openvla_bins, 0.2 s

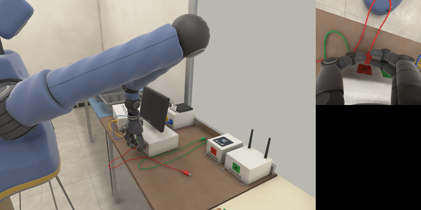R -116 230 1090, 2 91 41, -65 -30 70, 9, tips 0 -17 158, 15 13 159, -15 16 160. Base. Camera 658, 0 -93 -37

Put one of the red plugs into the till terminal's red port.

133 126 130 128 131 129 0 128 128 128 128 128 128 128 128 128 128 128 128
